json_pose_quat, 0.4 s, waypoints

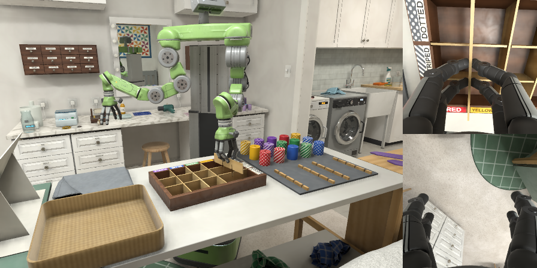R 180 -560 172, 0 0 -100, 100 2 0, 126, tips 18 -74 147, 18 74 147, -18 74 147, -18 -74 147. L 469 227 98, 8 9 -99, 69 -72 -1, 0, tips 19 7 146, 18 -7 146, -18 -7 146, -18 7 146. Base. Camera 1583 441 535, -92 -28 -27, -28 96 -1
{"right": {"position": [0.180, -0.560, 0.172], "rotation": [0.000, -0.702, -0.713, 0.000], "gripper": 0.126, "thumb": [0.018, -0.074, 0.147], "index": [0.018, 0.074, 0.147], "middle": [-0.018, 0.074, 0.147], "ring": [-0.018, -0.074, 0.147]}, "left": {"position": [0.469, 0.227, 0.098], "rotation": [0.026, -0.926, -0.372, -0.054], "gripper": 0.000, "thumb": [0.019, 0.007, 0.146], "index": [0.018, -0.007, 0.146], "middle": [-0.018, -0.007, 0.146], "ring": [-0.018, 0.007, 0.146]}, "base": [0.000, 0.000, 0.000]}

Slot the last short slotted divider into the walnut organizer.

{"right": {"rotation": [0.000, -0.702, -0.713, 0.001]}, "left": {"position": [0.469, 0.228, 0.078], "rotation": [0.011, -0.928, -0.372, -0.012], "thumb": [0.019, -0.009, 0.137], "index": [0.018, 0.018, 0.132], "middle": [-0.018, 0.018, 0.131], "ring": [-0.018, -0.018, 0.131]}}
